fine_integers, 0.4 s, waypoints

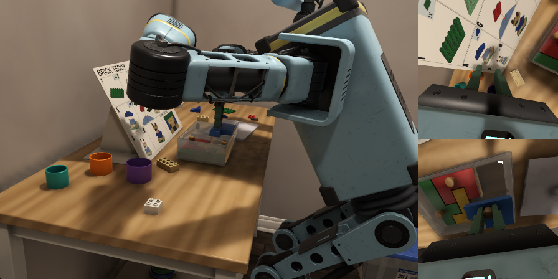R 381 -2 85, 0 0 -100, 25 -97 0, 19. L 488 263 177, 46 -4 -88, -80 -43 -40, 29. Base. Camera -87 1013 395, 42 -85 -32, -89 -46 7
38111,-196,8543,-31121,-3912,-2,1855,48829,26259,17744,-24068,15251,-6224,2854,0,0,0

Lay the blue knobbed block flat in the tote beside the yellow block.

38130,-448,6305,-31114,-3910,3,0,48839,26249,17737,-24069,15253,-6221,2854,-2,0,0
